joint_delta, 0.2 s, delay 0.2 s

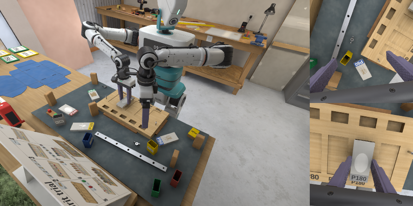R joints 105 23 -107 109 100 -75 82, 392 -58 910, 0 0 -100, 0 -100 0, 49. L joints 117 28 -109 76 114 -91 -10, 532 178 1046, 0 0 -100, -81 -59 0, 128. Torso joints 345. Base. Camera 923 427 1512, -67 -35 -65, -52 85 8

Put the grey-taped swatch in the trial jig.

R496501496499494503504490 B500500500
